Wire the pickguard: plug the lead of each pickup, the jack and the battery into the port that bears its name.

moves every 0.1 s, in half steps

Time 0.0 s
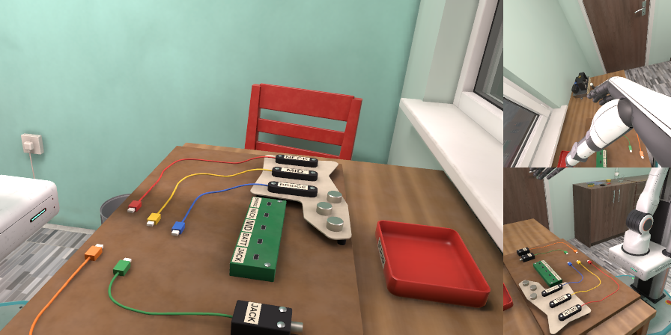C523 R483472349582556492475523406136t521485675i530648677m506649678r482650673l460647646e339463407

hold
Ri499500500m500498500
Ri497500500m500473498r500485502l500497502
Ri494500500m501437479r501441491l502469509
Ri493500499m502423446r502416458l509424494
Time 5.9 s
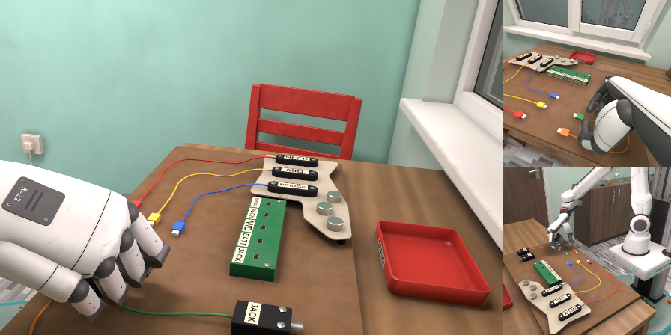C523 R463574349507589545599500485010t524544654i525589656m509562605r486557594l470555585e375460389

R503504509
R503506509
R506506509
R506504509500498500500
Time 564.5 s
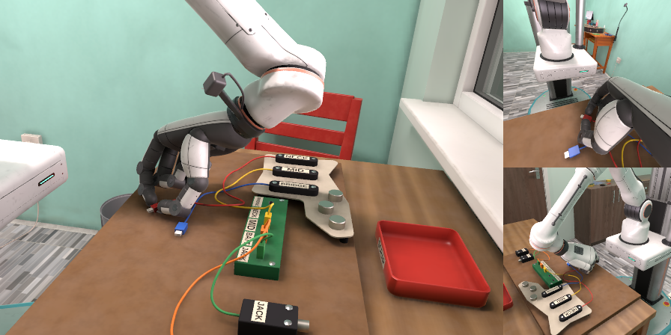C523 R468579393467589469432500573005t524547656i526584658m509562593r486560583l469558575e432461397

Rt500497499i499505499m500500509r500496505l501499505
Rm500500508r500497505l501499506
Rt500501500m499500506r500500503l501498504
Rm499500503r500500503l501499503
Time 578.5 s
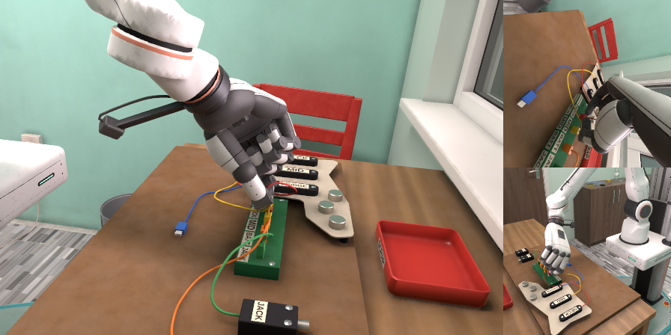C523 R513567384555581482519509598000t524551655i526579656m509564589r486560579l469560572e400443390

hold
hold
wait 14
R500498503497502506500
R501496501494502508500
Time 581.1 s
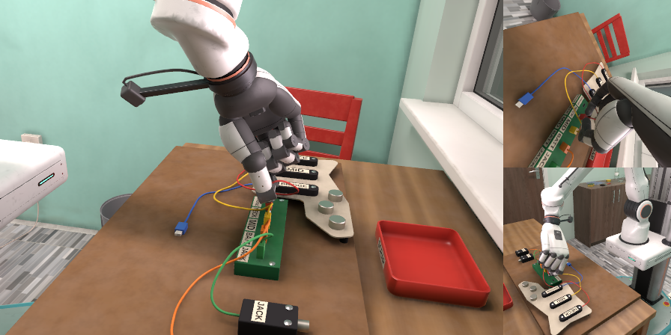C523 R513567385542587475517519597000t524551655i526579656m509564589r486560579l469560572e402444392

hold
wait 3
R497502500
hold
R499502499501498499500
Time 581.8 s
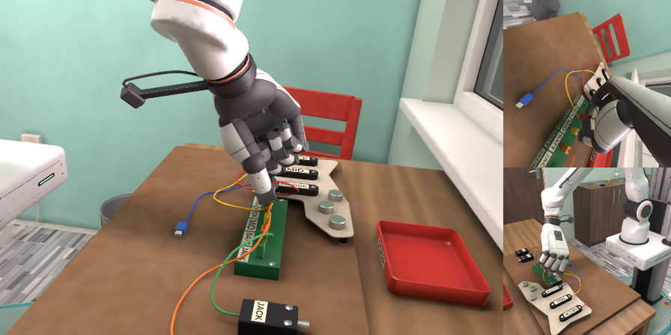C523 R513567385542587475517519597000t524551655i526579656m509564589r486560579l469560572e402444392

R500502500
hold
R497504500
R499504499
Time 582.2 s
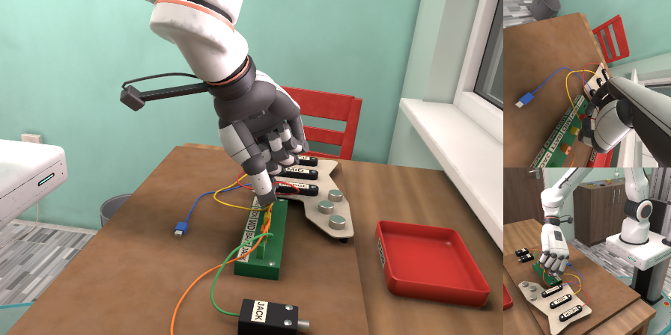C523 R513567385543587476516519597000t524551655i526579656m509564589r486560579l469560572e403444392

R500498500
hold
hold
hold
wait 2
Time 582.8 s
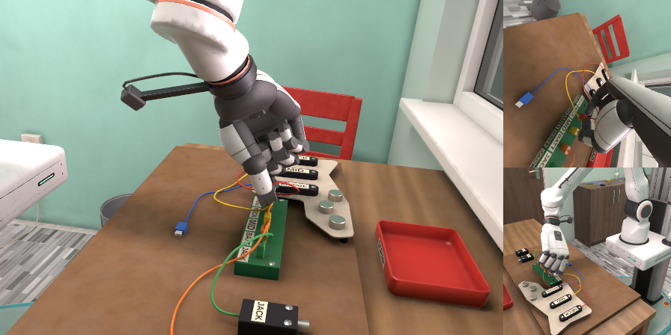C523 R513567385542587476516519597000t524551655i526579656m509564589r486560579l469560572e403444392

R497500497500498500500
hold
R499502499500498500500
hold
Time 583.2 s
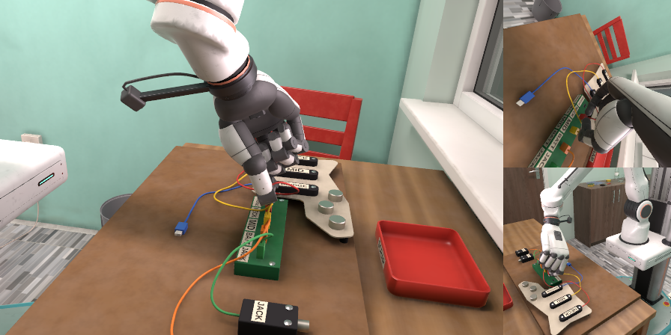C523 R513567385543587477515519597000t524551655i526579656m509564589r486560579l469560572e403444391

R499504499
hold
hold
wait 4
R497500500
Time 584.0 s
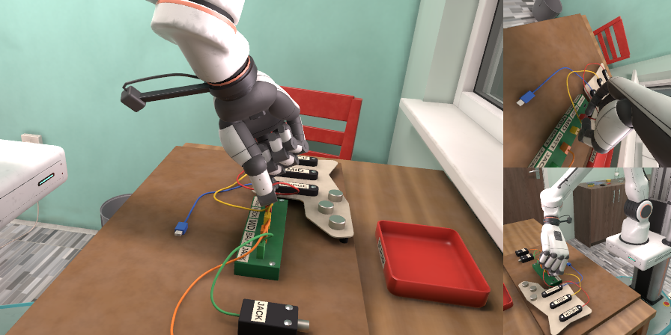C523 R513567385543587477515519597000t524551655i526579656m509564589r486560579l469560572e403444391

R497498500
hold
R500498500
hold
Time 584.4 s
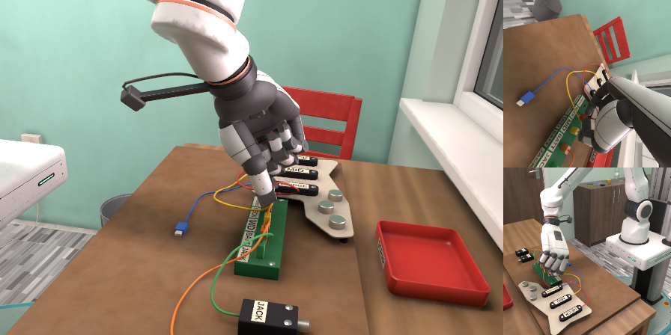C523 R513567385543587477515519597000t524551655i526579656m509564589r486560579l469560572e403444392

hold
R500500500
R500502500
R499504501
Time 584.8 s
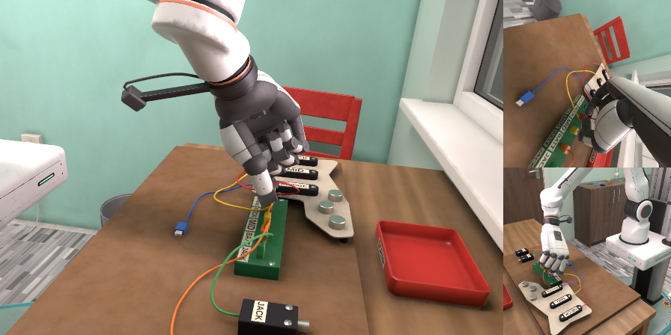C523 R513567385543587476515519597000t524551655i526579656m509564589r486560579l469560572e403444391

R499504501
hold
R499506499
hold
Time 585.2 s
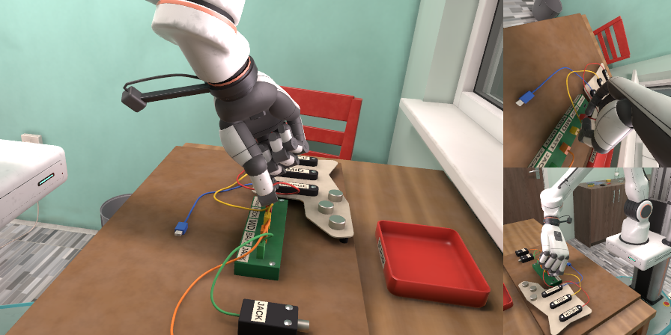C523 R513568385543587476515519597000t524550655i526579656m509564589r486560579l469560572e403444391

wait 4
Rt502514494i502488495r499501500
Rt502515493i502487494
R499506501i502487493
Rt502516493
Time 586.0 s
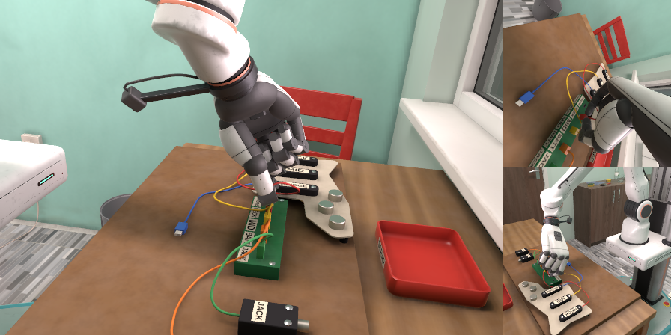C523 R513568385543587476515519597000t523550655i526579656m509564589r485561580l469560572e404444391

R497508500t503516493
Ri503486493
hold
hold
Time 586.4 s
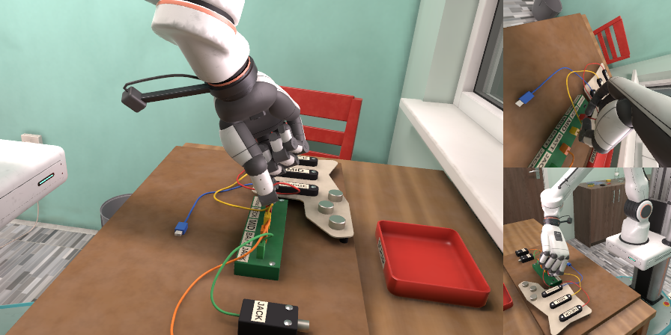C523 R513568385543587476515519597000t523551655i527579656m509564589r485561580l469560572e403444391

hold
hold
hold
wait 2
R497510497506500500500
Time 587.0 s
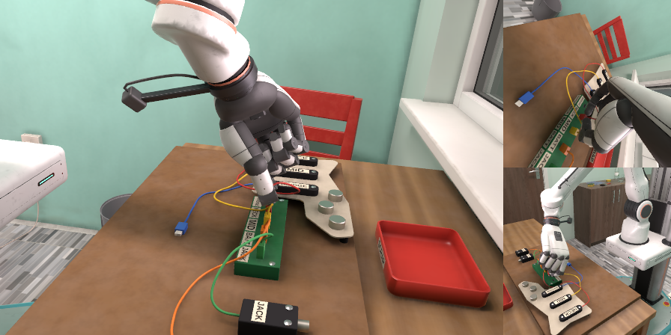C523 R514568385543587477515518597000t523551655i527579656m509564589r485561580l469560572e403444392

R497510494508502500500
R497510494510502499500
R496510496509502497500
R497512497506502500500
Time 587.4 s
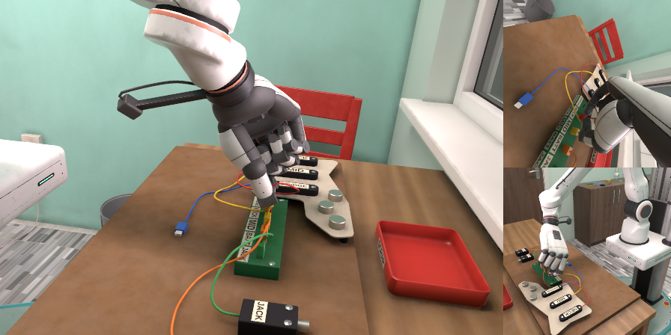C523 R514568385544588482517512598000t523551655i527579656m509564589r485561580l469560572e404445390

hold
hold
R496512499500500500500
hold
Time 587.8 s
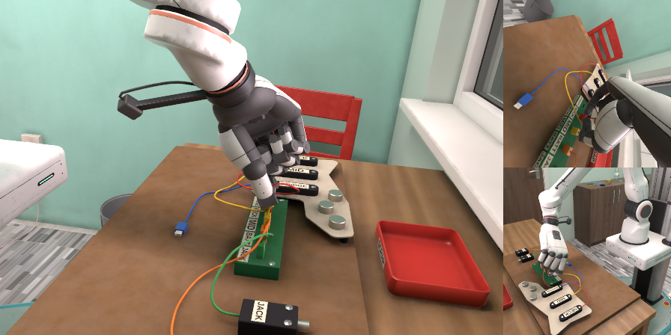C523 R514568385543588482517512598000t523551655i527579656m509564589r485561580l469560572e404445390

hold
hold
R496512499500496497500t504523488i503480488l500500501
R494512497502494493500t505528484i504476484
R494512497502494493500i504475484
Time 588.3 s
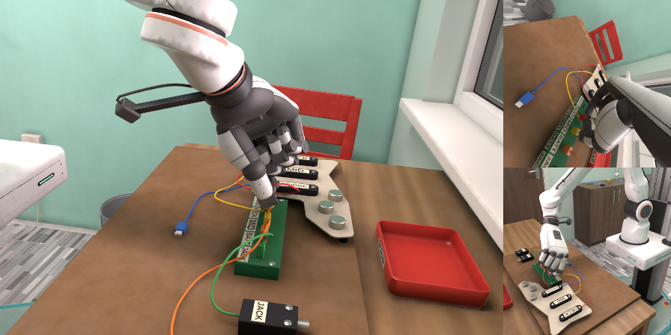C523 R513568385546587483515511598000t522551655i526579656m509564589r485561580l468560572e404445390

R496512499503496494500l501500500
R496514499501502496500
R496514499500508500500
R497516500500508500500
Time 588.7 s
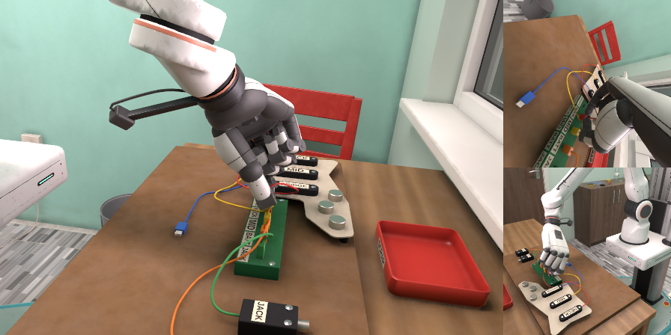C523 R513568385548586483517510598000t523551655i527579656m509564589r485561580l469560572e403444390

R497516500500506500500
hold
R499516499500496500500
hold
